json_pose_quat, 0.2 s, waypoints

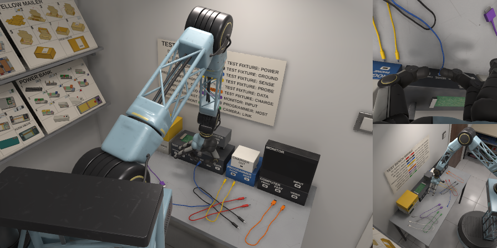R 701 -160 96, 12 7 -99, 19 98 10, 22, tips 0 -24 158, 30 124 157, 0 21 160, -30 125 156. Base. Camera -403 -237 975, 85 12 -52, 15 -99 2
{"arm": {"position": [0.701, -0.160, 0.096], "rotation": [0.057, 0.099, 0.993, 0.043], "gripper": 0.022, "thumb": [0.000, -0.024, 0.158], "index": [0.030, 0.124, 0.157], "middle": [0.000, 0.021, 0.160], "ring": [-0.030, 0.125, 0.156]}, "base": [0.000, 0.000, 0.000]}

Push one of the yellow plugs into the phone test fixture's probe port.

{"arm": {"position": [0.680, -0.226, 0.096], "rotation": [0.064, 0.120, 0.990, 0.035], "ring": [-0.030, 0.125, 0.157]}}
